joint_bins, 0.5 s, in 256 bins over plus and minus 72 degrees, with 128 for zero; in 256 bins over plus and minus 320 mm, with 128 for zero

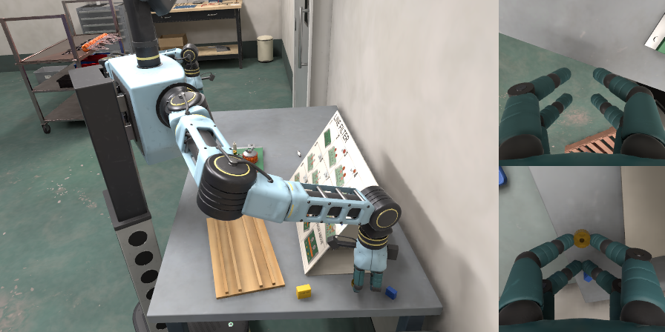R joints 103 104 -121 88 -93 71 119, 307 -608 46, 1 0 -100, 68 73 1, 15, tips 19 -15 131, 19 16 131, -19 7 129, -19 -7 129. L joints 118 111 -117 133 -97 96 -75, 300 401 149, -1 0 -100, -16 -99 0, 25, tips 19 20 131, 19 -20 131, -19 -20 131, -19 20 131. Torso joints 748. Base. Camera -151 -980 713, 38 76 -53, 88 -47 -6

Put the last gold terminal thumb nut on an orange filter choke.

123 158 146 162 121 143 56 1 128 130 127 128 125 126 128 125 126 128 131 127 128 128 128 128 128 128 128 56 128 128 128 128 128 128 128 128 128 128 128 128 128 128 128 128
